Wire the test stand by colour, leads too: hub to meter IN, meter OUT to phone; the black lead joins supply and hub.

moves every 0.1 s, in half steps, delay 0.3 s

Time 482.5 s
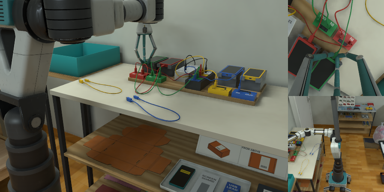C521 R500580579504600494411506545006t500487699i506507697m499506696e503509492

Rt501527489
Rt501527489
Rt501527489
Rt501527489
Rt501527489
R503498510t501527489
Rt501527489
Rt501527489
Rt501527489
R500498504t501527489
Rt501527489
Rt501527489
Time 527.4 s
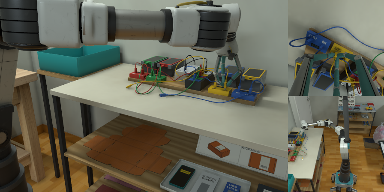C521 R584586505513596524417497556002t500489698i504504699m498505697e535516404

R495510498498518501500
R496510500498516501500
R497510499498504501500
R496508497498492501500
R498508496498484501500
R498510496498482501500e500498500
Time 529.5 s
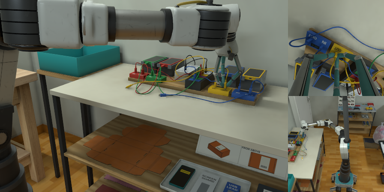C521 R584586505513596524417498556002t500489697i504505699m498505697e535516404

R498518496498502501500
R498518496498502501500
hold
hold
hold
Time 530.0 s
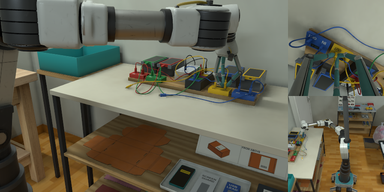C521 R584586505514596524418498557002t500489697i504505699m498505697e535516403

R497516499497508504500
R498516501496516505500
R498516501494520505500
R499516498496518505500
R497516499496512500500
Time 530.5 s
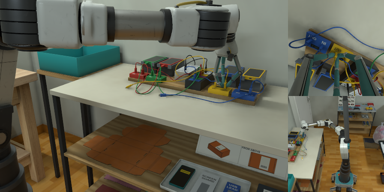C521 R584586505514596524419497559002t500489697i504505699m498505697e535516404

R495516498495504496500
R495516498496494493500
R495516496499486494500
R496516493500482496500
R498516492501482497500
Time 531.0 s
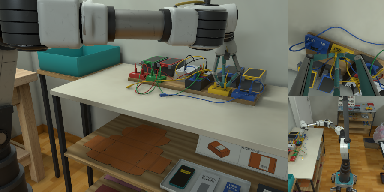C521 R584586505516597520425498566002t500489697i505504699m498505697e534516406

R499516494503480501500
R501516493504480503500
R501516493504480503500
R501516493504482503500
R502516495501488506500
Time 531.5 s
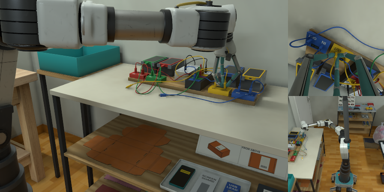C521 R584586505516596524417500555002t500490697i504505699m498505697e535517402

R503516496500496509500
R501516497497506508500e497498515
R497516499495514503500
R496516500493518499500
R496516500495518498500
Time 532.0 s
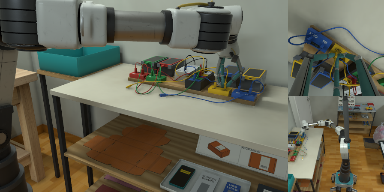C521 R584586505511595528412496548002t500490697i504505699m497505697e535517402

hold
hold
hold
hold
R498518496t500532486i461475474m535476477
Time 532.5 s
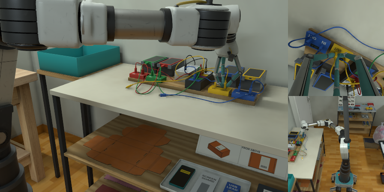C521 R584586505514596525418497557002t500490697i504505699m498505697e535516403

R498522496496502500500t500533485i459474472m537475475
R498524496
R498524496496504502500
hold
R497518495
hold
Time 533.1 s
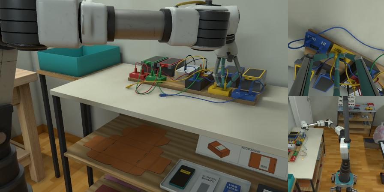C521 R584587505514596524418498558002t500490697i504505699m498505697e535516404

hold
R497520495
R497522495498500501500
hold
R497520495
R498512496
R498506496
R498504496
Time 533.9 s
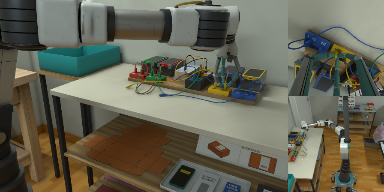C521 R584587505514596524419497558002t500490697i504505699m498505697e535516404

hold
R497502495t500524490i470480481m526481484
Rt500506498i493493495m504493497
Rt500493502i510503500m488503502
R498500496t500495503i509502501m489502503
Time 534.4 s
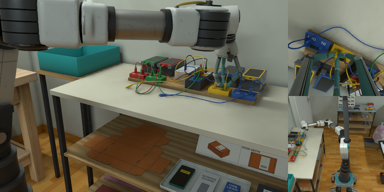C521 R584587505514596524419497558002t500490697i504505699m498505697e535516404

R498490496t500490502i513505502m483505503
R497476499i509504501m486504502
R495458498t500496499i505503500m488504500
R494444497t500499500m493503500
R492428493t500496500i504502500m491505500
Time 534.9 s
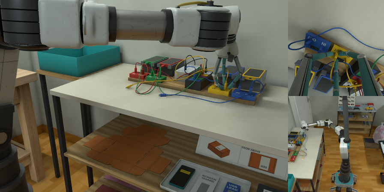C521 R584586504514596523419497558029t500479700i517510700m481510700e535516403

R490418489
R489418488i503502500e501468493
R489428488t500499500m498502500
R491452491m503500500
Rm506498500
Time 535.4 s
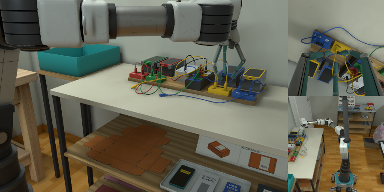C521 R583572503514596524419497558044t500474700i522513700m471515700e535511402

Rm506497500
hold
hold
R463492508495482496500t500503500i498498500m503498500
R427486520490462494500t500509500i493496500m507496500
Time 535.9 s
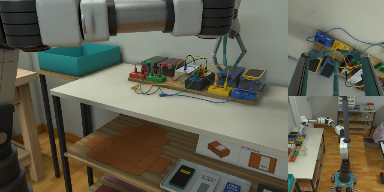C521 R582566502514596523419497558040t500474700i523513700m476514700e535508401

R386484532485442490500t500503499i496498499m505497499
R365486539484432490500t500515495i481489493m520489493e493488535
R352492541482426491500t500504500i497498500m503498500e490486541
R348496541480424492500t500501502i500500502m500500502
R348502541483424493500t500500501i498499501m502499501
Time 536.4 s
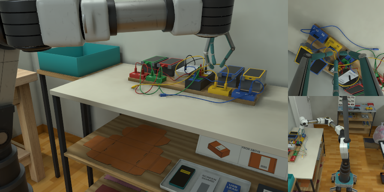C521 R569565506512597521407504537027t500480699i517510699m483510699e535507402

R348510541484424495500t500517494i478487491m522487491
R352522541485424497500t500500501i502501501m498501501e479502563
R352530541485424497500t500493503e474504572
R354538540486426498500i508506503e470508577
R354544540487426500500e466516577
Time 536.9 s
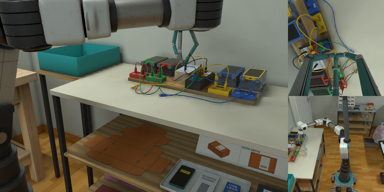C521 R533566517508599512404511474000t500492697i505502696m495502697e531505416

R356546539487426500500m499501500e460518579
R358548538488428502500e456522580
R369550535490432503500e454524576
R386550532490438503500
R417548523495452503500
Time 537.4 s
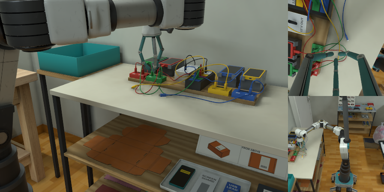C521 R502576526503600504434506425018t500484700i513508699m487508700e524508434

R447548514496466502500
R474532507499482503500
hold
R495502498500498500500
hold
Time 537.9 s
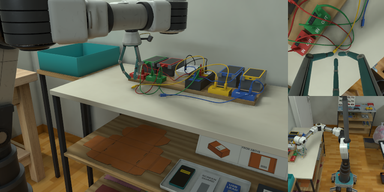C521 R485587531501600500463500407018t500484700i513508699m486508700e517513445

hold
hold
hold
R496508502499506485500t500496500i504502500m496502500
R496520505496512471500
R494530505496516462500
